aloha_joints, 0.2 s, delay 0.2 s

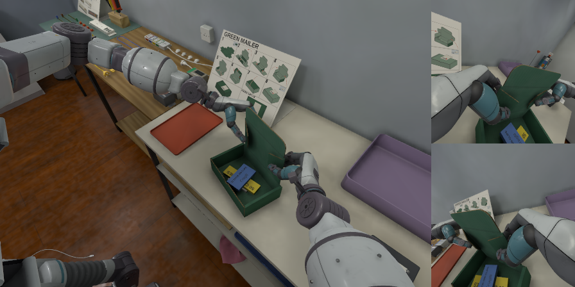R joints 96 59 -105 107 107 -2 31, 678 -100 150, -10 82 -57, 99 13 2, 7, tips 22 37 152, 30 65 154, 6 62 153. L joints 88 54 -93 105 94 -10 40, 688 46 152, -16 -80 -58, -98 21 -2, 22, tips 21 -32 153, 30 -75 154, 5 -74 153. Torso joints 488. Base. Camera 295 -381 778, 33 57 -75, 81 -58 -7
[1.540, 0.941, -1.625, 1.824, 1.646, -0.179, 0.700, 0.18, 0.021, -0.032, 0.153, 0.030, -0.075, 0.154, 0.005, -0.074, 0.153, 1.676, 1.031, -1.832, 1.870, 1.868, -0.042, 0.541, 0.06, 0.022, 0.037, 0.152, 0.030, 0.065, 0.154, 0.006, 0.062, 0.153, 0.488, 0.000, 0.000, 0.000]

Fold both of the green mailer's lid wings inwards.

[1.439, 0.941, -1.485, 1.789, 1.940, -0.277, 0.309, 0.38, 0.022, -0.022, 0.153, 0.030, -0.087, 0.155, 0.005, -0.086, 0.155, 1.675, 1.043, -1.838, 1.885, 1.855, -0.030, 0.534, 0.24, 0.022, 0.026, 0.152, 0.030, 0.083, 0.154, 0.006, 0.079, 0.154, 0.488, 0.000, 0.000, 0.000]
